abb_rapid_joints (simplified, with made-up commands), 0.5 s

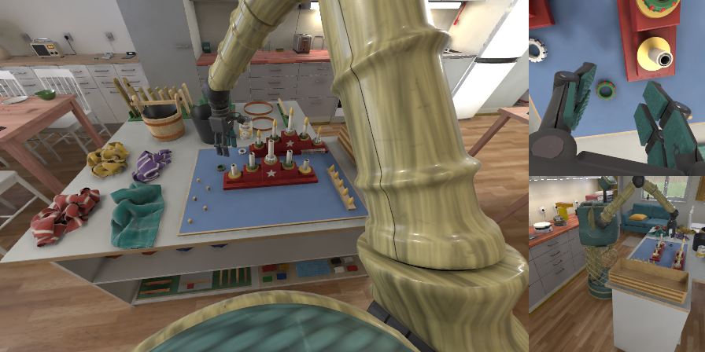R joints 141 2 15 94 -14 -50 -31, 791 -107 148, -1 -1 -100, -77 63 0, 58. Torso joints 559. Base. Head -20 43. Camera 128 -28 593, 69 -25 -68, -34 -94 0
MoveAbsJ [140.7,1.6,14.6,93.7,-14.1,-49.6,-31.0], v10, fine, tool0;
g_MoveTo 57.6;
Set_torso [559.2];
Set_base [0.0,0.0,0.0];
Set_head [-20.1,43.0];

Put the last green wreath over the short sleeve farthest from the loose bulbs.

MoveAbsJ [132.2,-4.2,12.0,87.4,-8.2,-45.3,-17.9], v200, fine, tool0;
Set_base [-0.1,0.0,0.0];
